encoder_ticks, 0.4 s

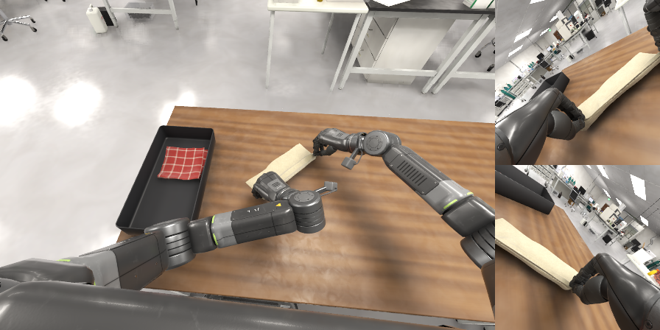R joints 44 41 -56 76 84 -36 -35, 565 -193 54, 17 17 -97, 67 70 24, 0, tips 13 45 123, 22 48 125, 5 52 126, -13 47 122, -27 49 109. L joints 30 -3 -72 91 -24 -115 94, 391 -27 55, 19 14 -97, -78 -58 -24, 0, tips 16 -41 124, 22 -52 126, 6 -49 126, -13 -47 122, -28 -49 109. Torso joints 368. Base. Head 6 54. Camera 66 5 650, 58 6 -81, 10 -100 0
2550,2516,1413,2910,3007,1638,1650,0,13,45,123,22,48,125,5,52,126,-13,47,122,-27,49,109,2394,2015,1232,3088,1776,737,3122,0,16,-41,124,22,-52,126,6,-49,126,-13,-47,122,-28,-49,109,368,0,0,2048,2113,2666

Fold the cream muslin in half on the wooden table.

2488,2532,1449,2909,3085,1682,1542,0,21,79,101,18,26,114,5,38,119,-13,47,122,-27,49,109,2385,1992,1177,3034,1746,739,3171,0,21,-80,100,18,-26,113,5,-37,119,-13,-47,122,-28,-49,109,368,0,0,2048,2113,2665
